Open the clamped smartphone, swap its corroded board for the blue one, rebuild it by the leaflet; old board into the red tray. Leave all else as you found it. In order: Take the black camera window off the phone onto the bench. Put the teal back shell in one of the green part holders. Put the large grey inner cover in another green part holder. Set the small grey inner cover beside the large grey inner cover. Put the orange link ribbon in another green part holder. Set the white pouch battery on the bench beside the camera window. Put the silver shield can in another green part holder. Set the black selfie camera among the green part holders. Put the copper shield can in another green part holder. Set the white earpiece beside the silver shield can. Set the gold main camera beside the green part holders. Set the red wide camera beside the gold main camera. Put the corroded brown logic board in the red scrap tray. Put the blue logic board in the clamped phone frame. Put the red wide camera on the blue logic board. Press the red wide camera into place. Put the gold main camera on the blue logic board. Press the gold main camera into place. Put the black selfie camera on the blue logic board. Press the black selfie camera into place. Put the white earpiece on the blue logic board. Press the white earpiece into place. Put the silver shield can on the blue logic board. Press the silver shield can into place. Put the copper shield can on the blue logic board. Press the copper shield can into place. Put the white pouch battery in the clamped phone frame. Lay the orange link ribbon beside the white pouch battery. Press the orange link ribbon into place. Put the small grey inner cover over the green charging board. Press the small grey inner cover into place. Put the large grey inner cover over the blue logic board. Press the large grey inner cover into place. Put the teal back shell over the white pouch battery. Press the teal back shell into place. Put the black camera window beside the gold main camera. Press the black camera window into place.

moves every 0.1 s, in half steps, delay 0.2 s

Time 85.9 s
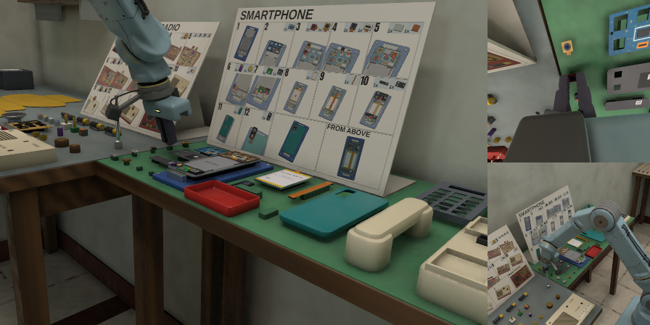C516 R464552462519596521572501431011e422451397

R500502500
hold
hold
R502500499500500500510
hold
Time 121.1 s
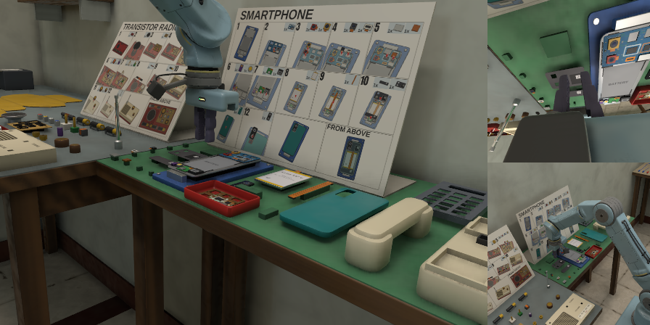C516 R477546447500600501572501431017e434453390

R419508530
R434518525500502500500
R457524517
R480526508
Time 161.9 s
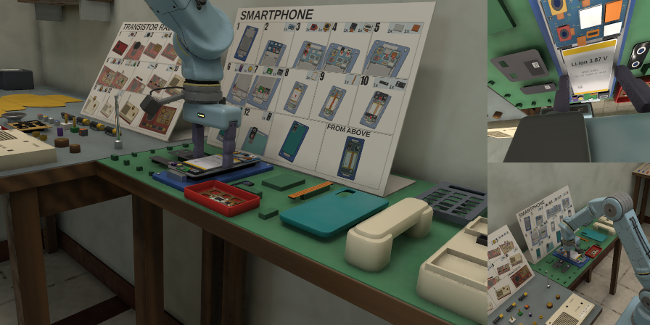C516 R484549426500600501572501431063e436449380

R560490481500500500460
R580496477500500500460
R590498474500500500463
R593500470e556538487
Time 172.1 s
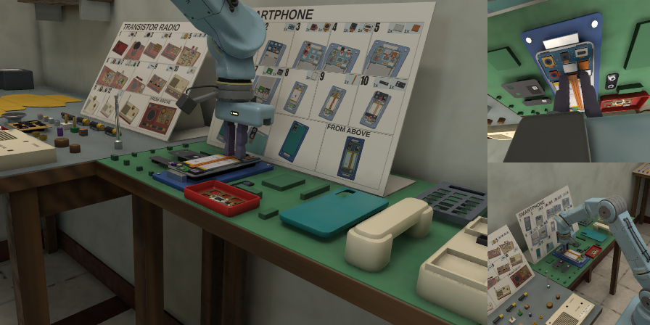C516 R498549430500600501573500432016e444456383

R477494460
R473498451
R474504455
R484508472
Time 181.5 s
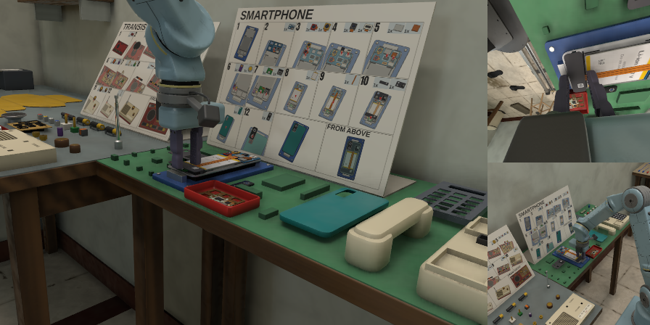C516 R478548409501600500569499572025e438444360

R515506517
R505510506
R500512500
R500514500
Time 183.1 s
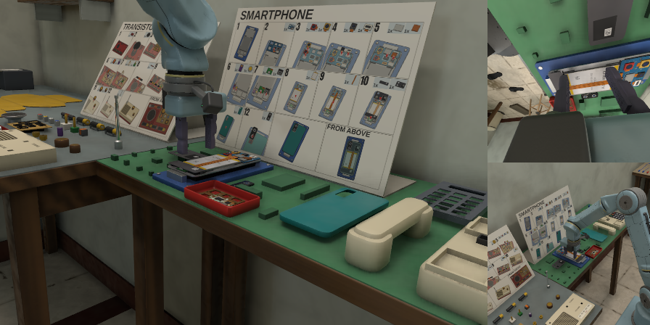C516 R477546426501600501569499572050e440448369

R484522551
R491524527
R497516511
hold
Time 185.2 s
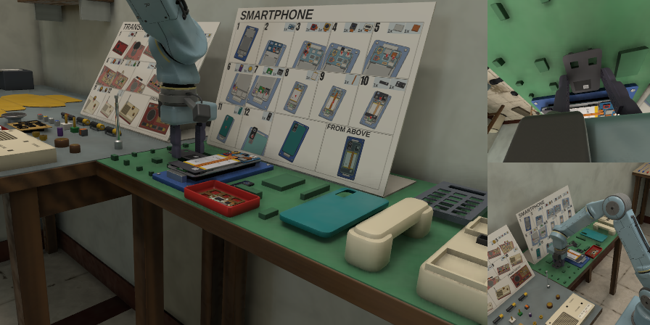C516 R473553438501600501570499571044e443453379

hold
R500492500
R502482499
R512470494
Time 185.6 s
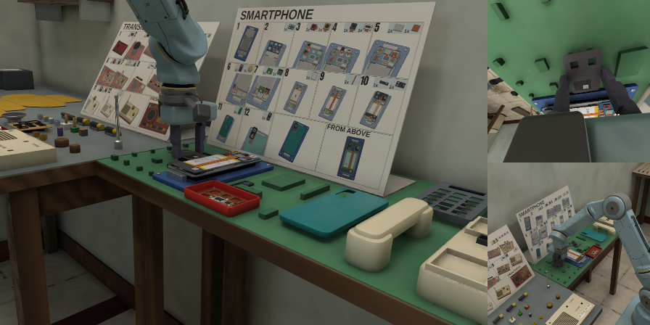C516 R473552438500600500570499571044e443453379

R529464490
R557468480
R581478470
R587488469501498502500
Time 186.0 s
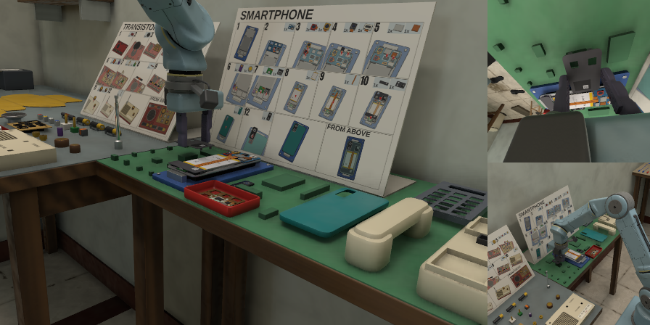C516 R479545436501600501570499571044e443452375

R578496471
R555508481
R532516488
R515518494
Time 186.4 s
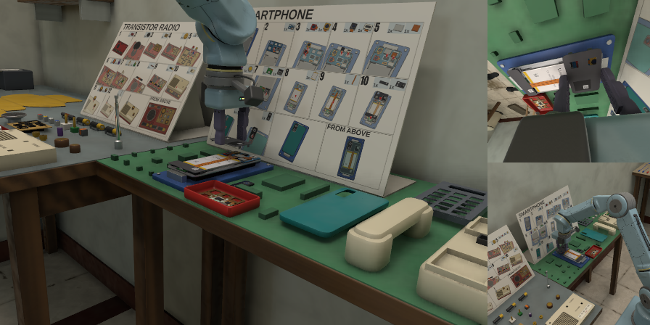C516 R496544430500600501570499572044e450456372

R504516498
R500512500
R498506501
hold
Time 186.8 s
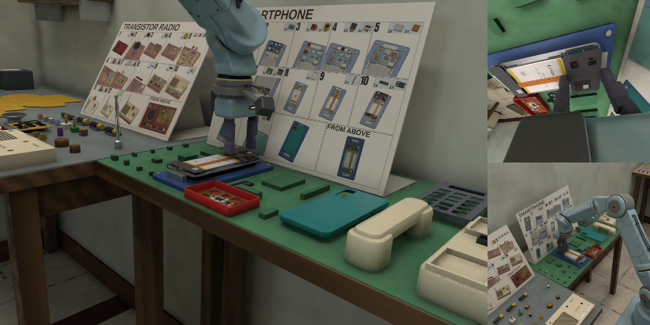C516 R498548429500600501570499572044e452458373

hold
R500500500
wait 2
R500504500500498500500
R500508500
hold
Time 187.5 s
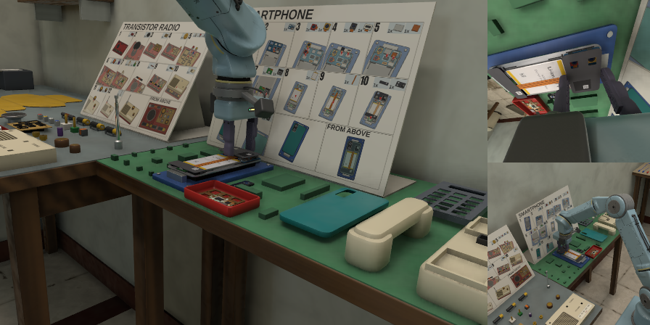C516 R498548429500600501569499572044e452458373

hold
hold
R500500500500500500510
hold
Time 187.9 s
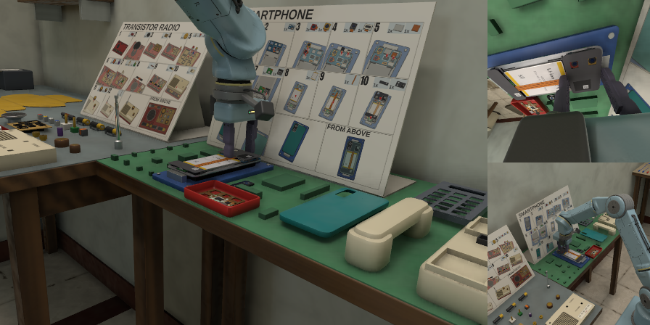C516 R498549429500600501569499572044e452458373

R500500500500500500505
hold
hold
hold
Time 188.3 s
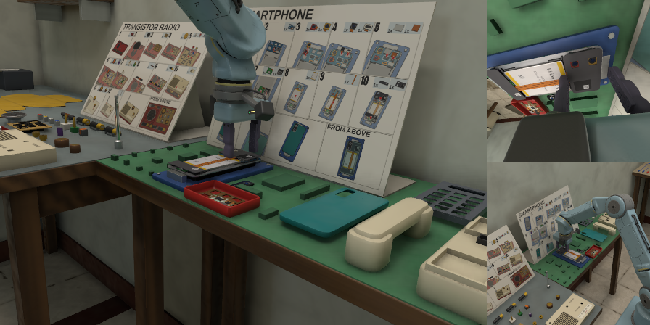C516 R498549429500600501569499572050e452458373

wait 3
R499498498
R499494498
R502492504
R520494521
R533498535
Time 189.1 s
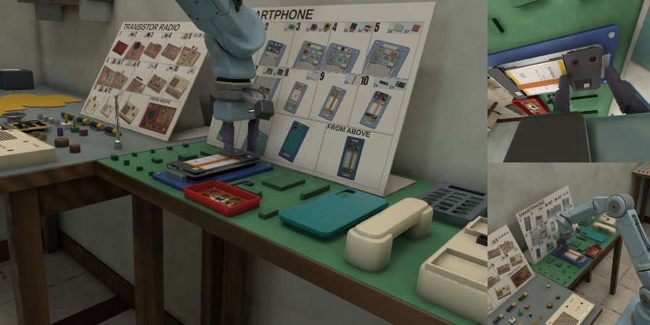C516 R498548429500600501569499572050e452458372

R525506527
R509510509
R500514500
R500518500
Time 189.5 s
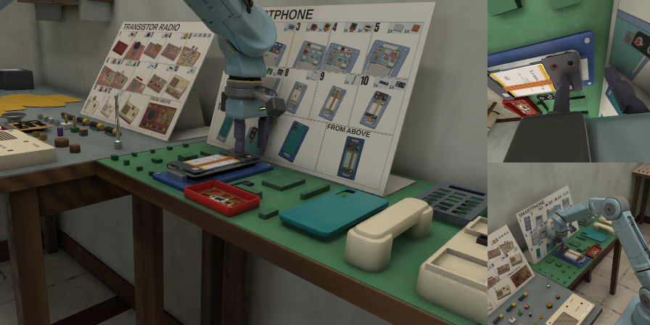C516 R502549434500600501569499572050e455463376

R500522500
R500526500e513512498
R500526500
hold
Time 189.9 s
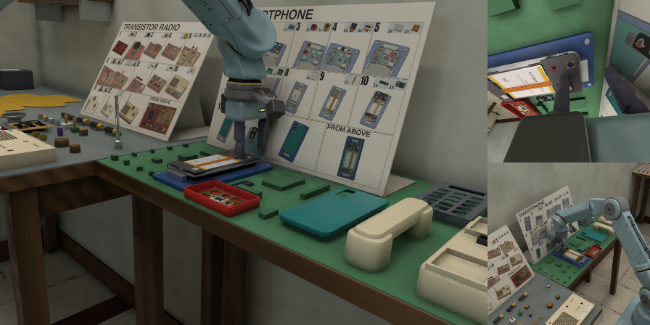C516 R502549434501600501569499572050e456463376

hold
R500510500
R502496499498500501506
R504488495500508500500
R510484488502520499500
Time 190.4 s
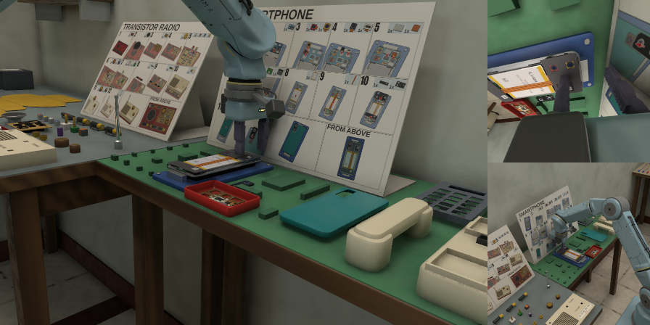C516 R502549434500600501569499573050e456463376

R519486479500528500500
R525492474500534500500
R532496466500538500500
R536498461500538500500
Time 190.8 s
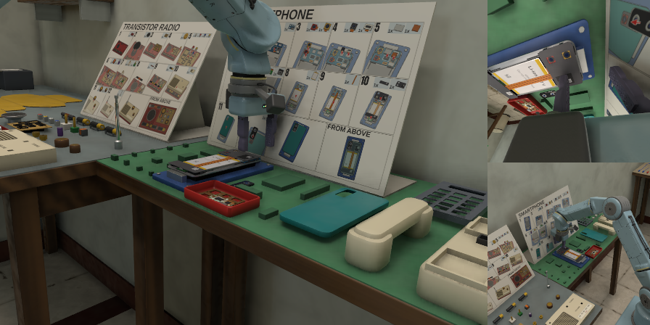C516 R505546431500600501579499561056e455462375

R539500458500536500500
R537500458501536502500
R539500458501538502500
R542500458500538500500
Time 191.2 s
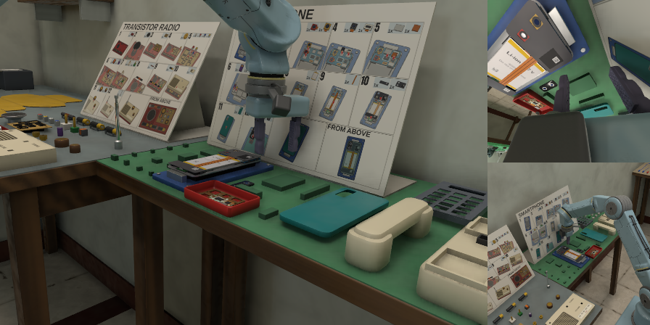C516 R513546423500600501593500536056e457463372

R539500458498536501500
R541500457498536501500
R541500457500536500500
R539500458500536500500
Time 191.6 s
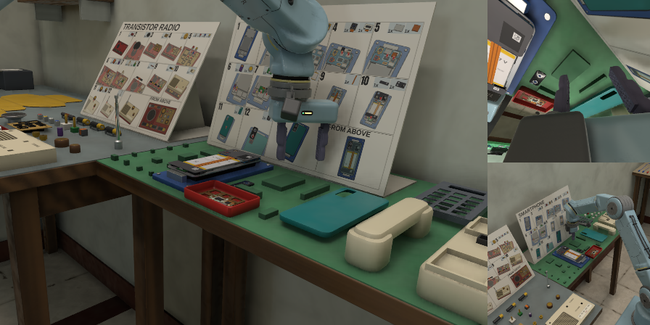C516 R522546413499600501600501508056e460465369

R539500458500536500500
R541502457500538500500
R538502460500538500500
R537502463500536500500
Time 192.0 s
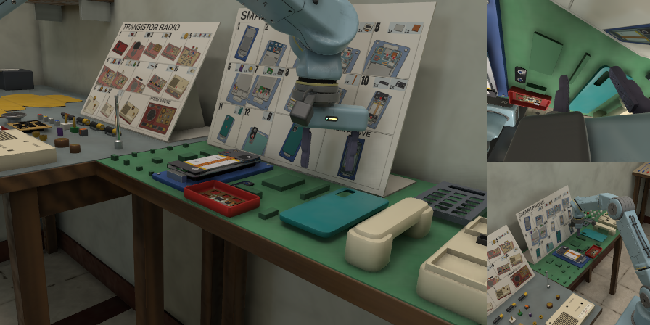C516 R531546404499600501598501480056e464468367

R534506465500536500500
R527510470500536500500
R520512478500538500500
R516516483500536500500
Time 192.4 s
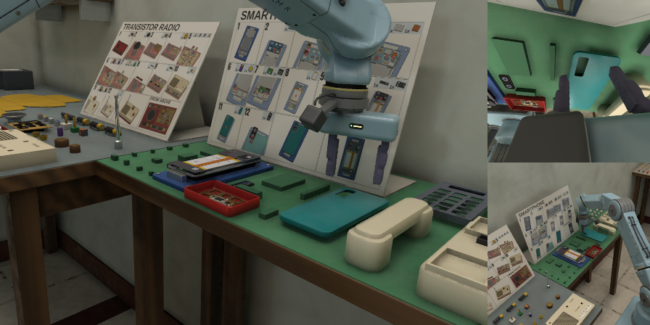C516 R539547396499600502589502454056e467472365

R511516490500530500500
R504514495500524500500
R500508500500514500500
hold
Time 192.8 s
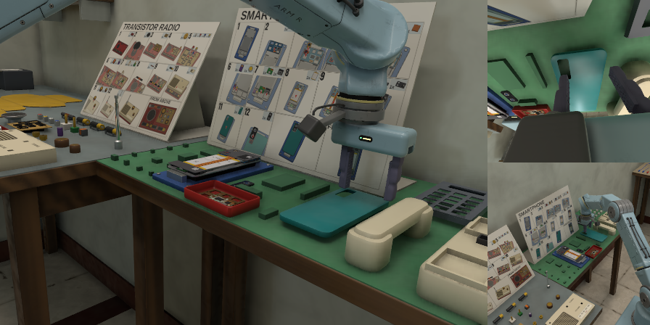C516 R542550393499600502575502433056e469474366

R500500500
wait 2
R499504498
R499510498
R499510498
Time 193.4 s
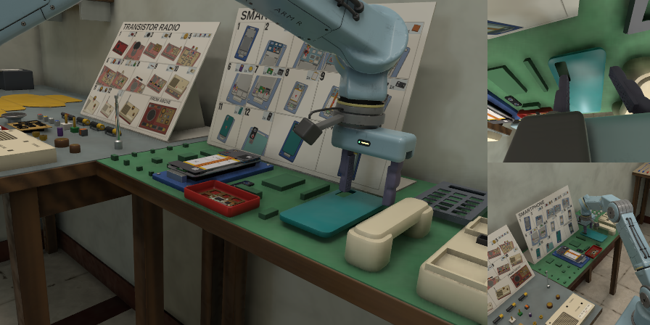C516 R542550393499600502572502430056e469474366

R500508500
hold
hold
R502500499500500500496
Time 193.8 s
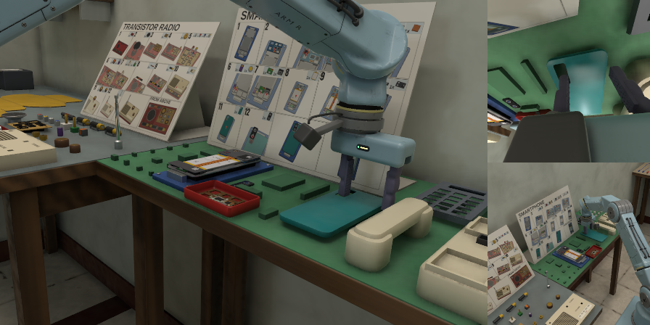C516 R542552393499600502572502430056e469475366

hold
hold
R499500498500500500494
hold
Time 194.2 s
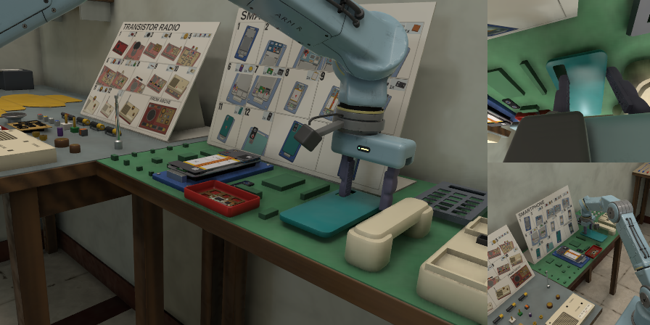C516 R542552393499600502572502430052e469475366

R500500500
R500500500500500500490
hold
hold
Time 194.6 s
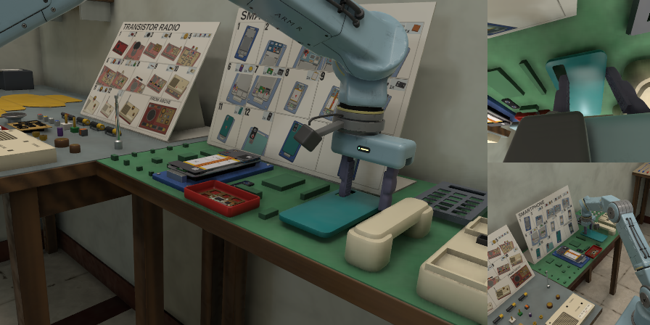C516 R542552393499600502572502430050e469475366

hold
hold
R500488500
R497474504
R487468514
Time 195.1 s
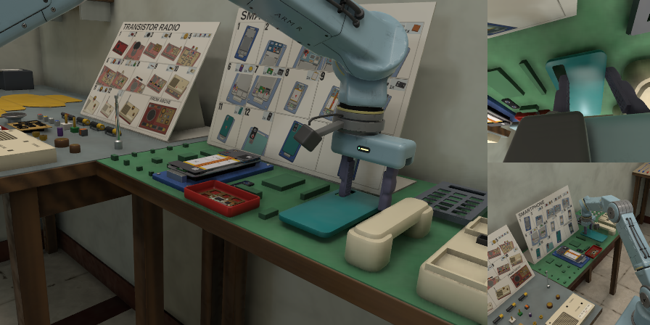C516 R542552393499600502572502430050e469475366

R473472527
R454478546
R437486562
R427490571
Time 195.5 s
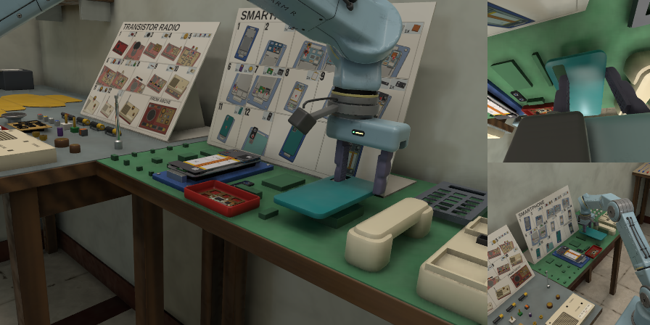C516 R538546397499600502572502430050e464469368

R425492572
R425492572e461470525
R427492571
R425494572499498503500
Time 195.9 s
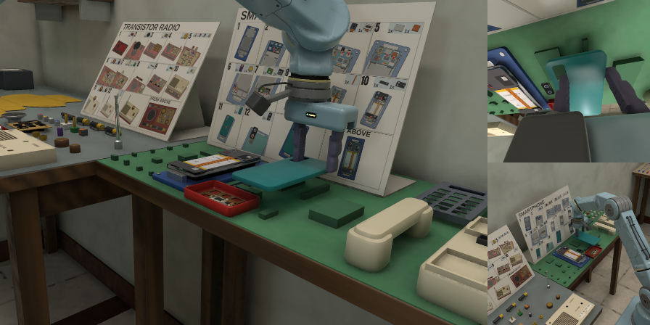C516 R522544412499600502572502430050e455461374

R427494571
R434498563
R444502553
R462512540
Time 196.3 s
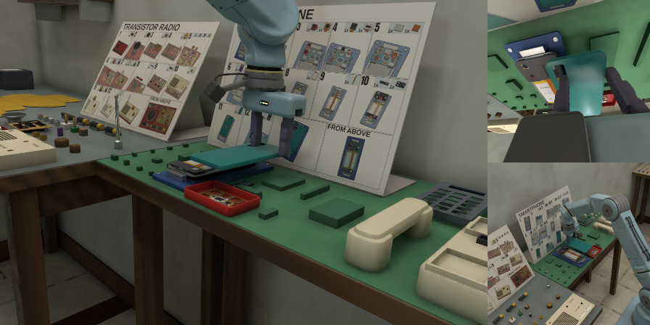C516 R505542427498600502572502431050e447457381

R478518523
R491518509
R497516504502500499500
R498512501
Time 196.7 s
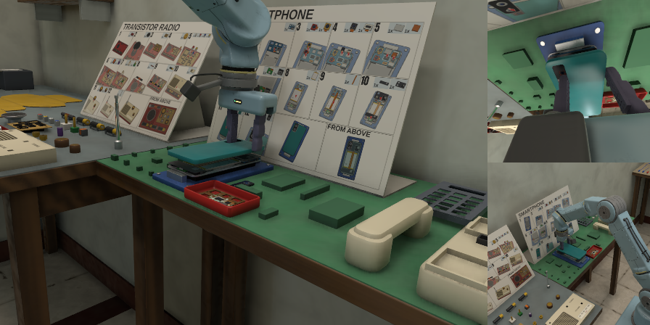C516 R498545434498600502572503431050e445457384

hold
R500502500
hold
hold
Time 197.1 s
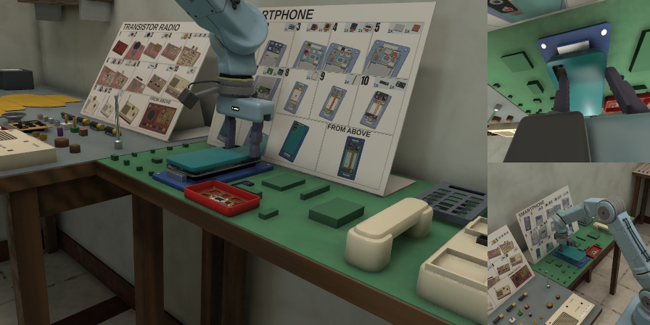C516 R498547435498600502572503431050e445458384

hold
R500502500
R500506500
R500508500
R500506500
hold
R500502500
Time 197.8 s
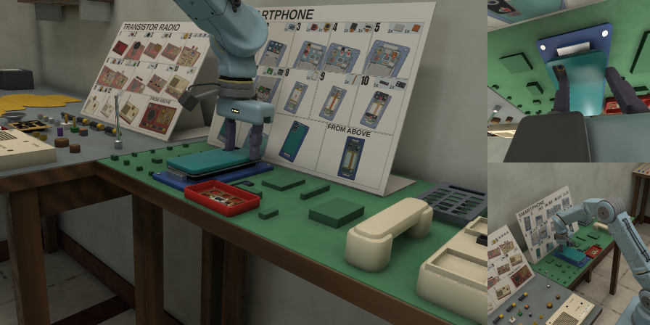C516 R498549435498600502572503431050e446458384

hold
R500500500
R500500500500500500510
hold
R500500500500500500505
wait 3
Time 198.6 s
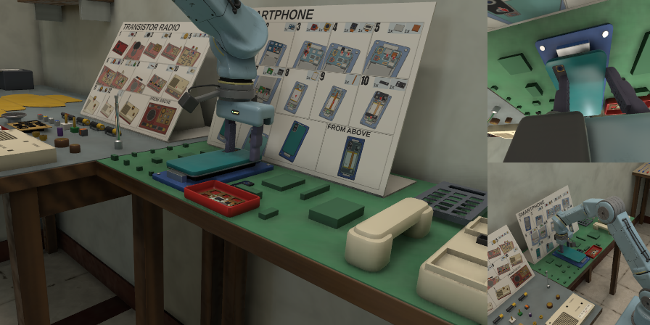C516 R498549435498600502572503431054e446458384

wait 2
R498500501
R498498501
R498494501
R498492496
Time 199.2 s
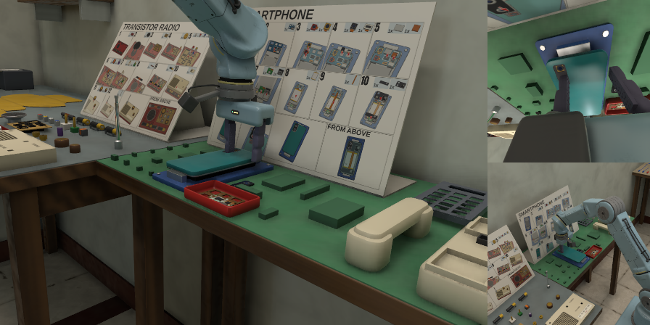C516 R497549435498600502572503431055e446458384

R491492478
R482492455
R475496443
R475504447
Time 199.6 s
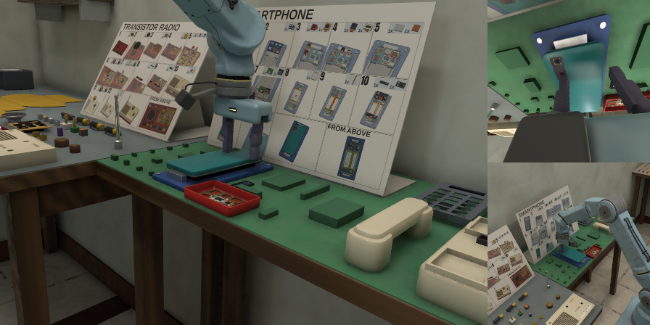C516 R496547430499600502572503431055e443455381

R485510467
R496510488
R500514500
R500518500
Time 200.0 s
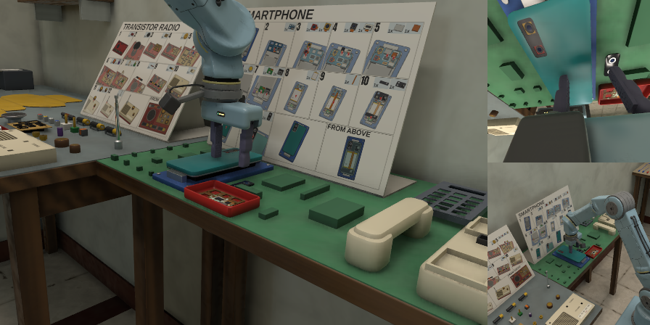C516 R492548422499600503572503431055e441451377

R500524500
R500528500
hold
hold
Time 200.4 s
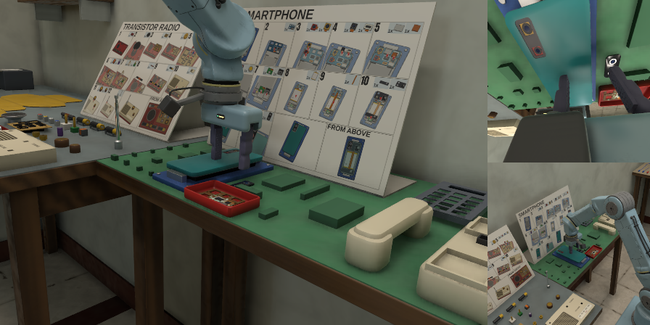C516 R492549422499600503572503431055e442452377

R500510500
R500496500
R506486490
R516480478499500498471
R527488461
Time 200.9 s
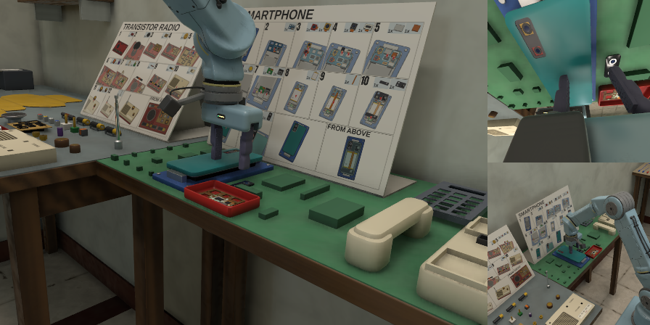C516 R493548422498600502572503431055e441451376

R533502451497500499500
R531518455
R520532469
R511534483499500498500
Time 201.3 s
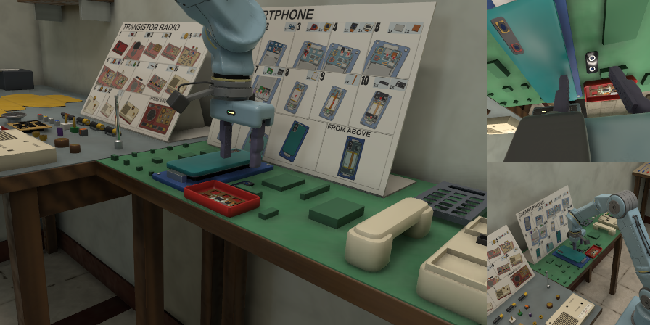C516 R499547413499600501572501431055e444451373

R504526494
R500512500
hold
hold
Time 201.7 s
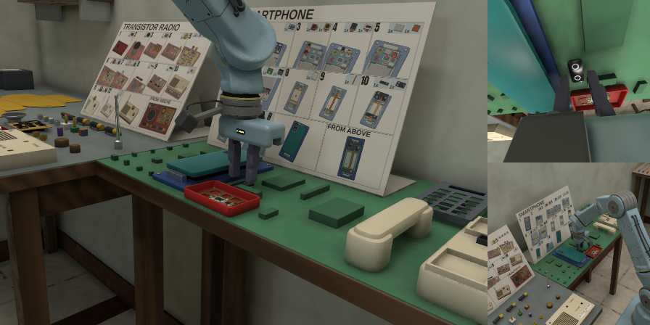C516 R501553410500600501572501431026e446453373

hold
R500506500
R502510499
R502512499
hold
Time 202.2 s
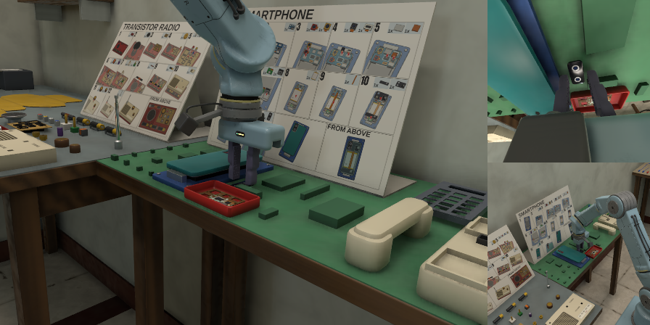C516 R501554410500600501572500431026e447454373

R500504500
R502502499500500500496
hold
hold
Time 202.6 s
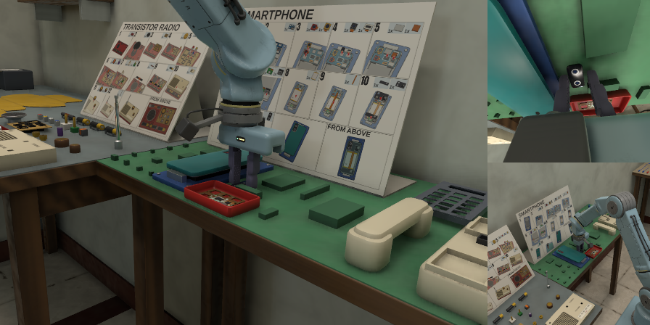C516 R501555410500600501572501431026e447454373

R500500500500500500496
hold
R500500500500500500495
hold
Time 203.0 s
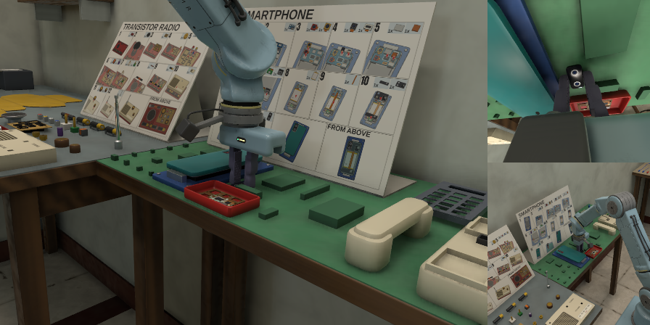C516 R501555410500600501572501431021e447454373

hold
R500492500
R498484501
R498472505
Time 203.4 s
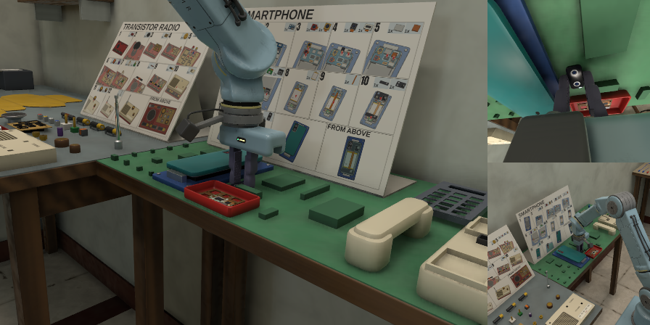C516 R501555410500600501572501431020e447454373

R498462514
R493458539
R489462566
R487474583
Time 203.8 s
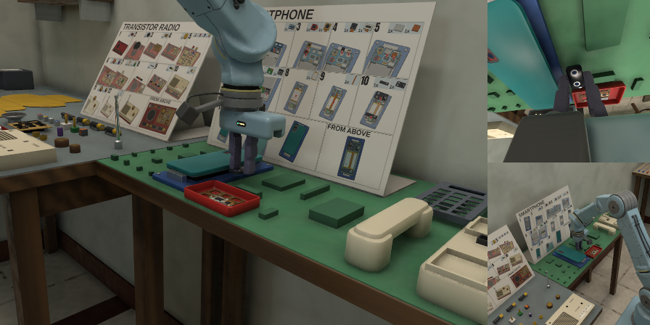C516 R500547414500600501572501431020e444452374

R486486586
R486494582
R487500567
R492510547
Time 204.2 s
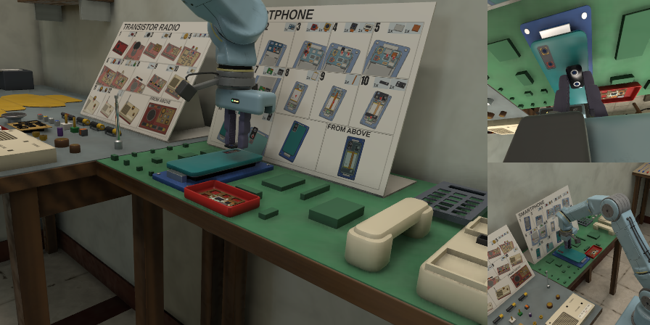C516 R497543432500600501572501431020e443455383

R494518528
R499518512
R499516503
R500512500
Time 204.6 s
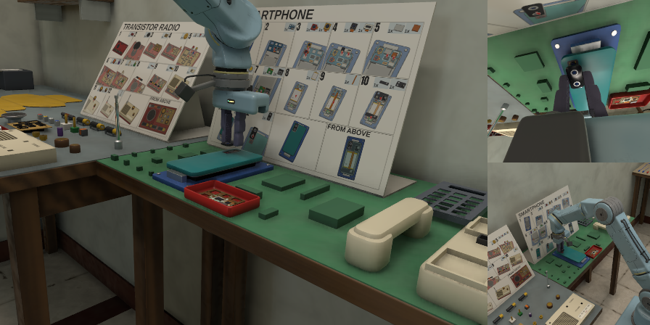C516 R496546439500600501572501431020e443458388

R500506500
R500502500
hold
hold
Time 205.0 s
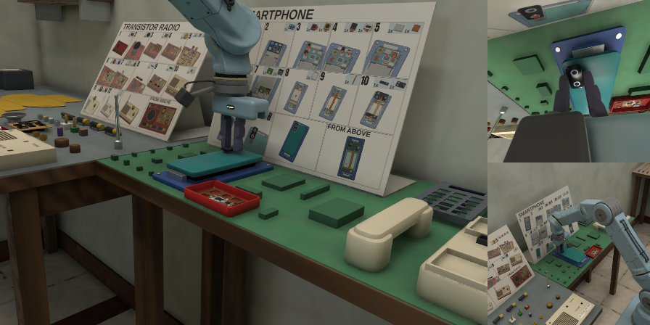C516 R496548439500600501572501431020e444459388

hold
R500504500
R500506500
hold
hold
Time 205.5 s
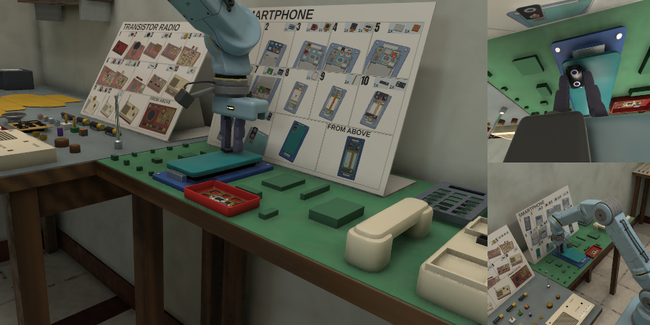C516 R496548439500600501572501431020e444459388

R500500500500500500510
hold
R500500500500500500505
hold
hold
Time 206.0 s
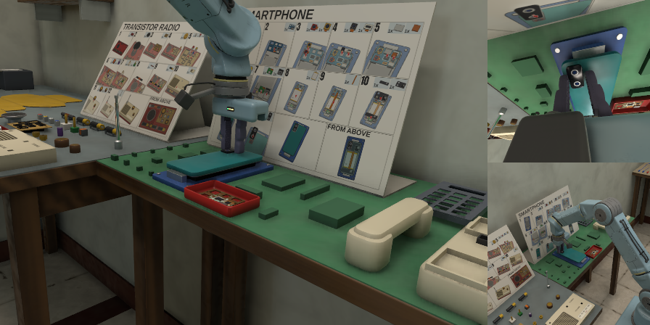C516 R496548439500600501572501431030e444459388

hold
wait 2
R498500501
R498498501
R499494503
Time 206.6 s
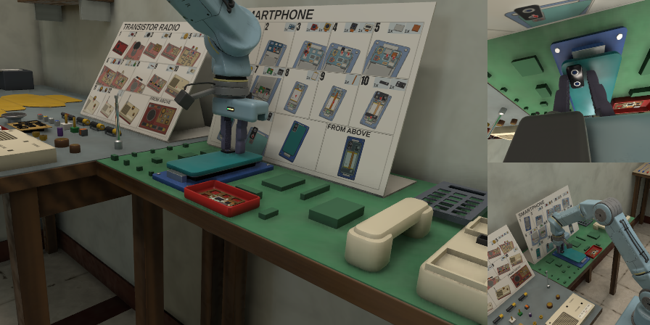C516 R496548439500600501572501431025e444459388

R502490499
R511492490
R520498478
R516506483
